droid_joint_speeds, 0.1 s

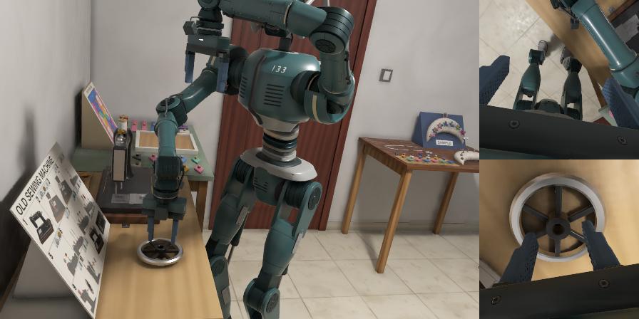R joints 64 -5 -87 47 -113 76 14, 510 41 57, 0 0 -100, -64 77 0, 52. L joints 126 20 -98 89 -56 96 -111, 414 44 486, 0 0 -100, 0 -100 0, 110. Torso joints 454. Base. Camera 1144 810 641, -73 -61 -32, -67 73 13

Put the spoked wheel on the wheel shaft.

[0.00, -0.10, 0.00, -0.17, 0.01, -0.04, -0.07, 0.52, 0.00, 0.00, 0.00, 0.00, 0.00, 0.00, 0.00, 0.00, 0.000, 0.000, 0.000, 0.00]
